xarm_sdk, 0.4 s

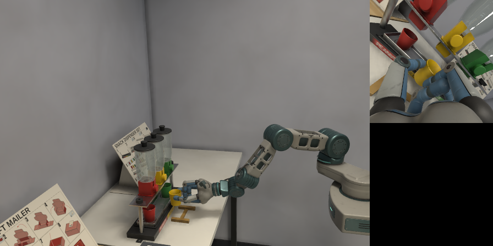R 814 78 97, 98 9 -19, 10 -100 1, 48, tips 0 -32 158, -11 0 122, 0 36 159, 24 0 96. Base. Camera 365 1473 851, 27 -92 -28, -96 -27 -4
arm.set_servo_cartesian([814.0, 77.6, 96.8, 177.7, -79.1, 7.9])
arm.set_gripper_position(256)
arm.move_thumb(0.0, -31.6, 157.9)
arm.move_index(-11.1, 0.0, 122.2)
arm.move_middle(0.0, 35.8, 159.1)
arm.move_ring(23.8, 0.0, 96.0)
base.move(0.0, 0.0, 0.0)

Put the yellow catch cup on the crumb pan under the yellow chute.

arm.set_servo_cartesian([826.8, 80.5, 95.5, 177.9, -79.0, 7.8])
arm.set_gripper_position(177)
arm.move_thumb(0.0, -28.7, 157.4)
arm.move_index(-14.2, 0.0, 118.0)
arm.move_middle(0.0, 32.2, 158.1)
arm.move_ring(23.9, 0.0, 99.1)
base.move(-0.1, 0.0, 0.0)
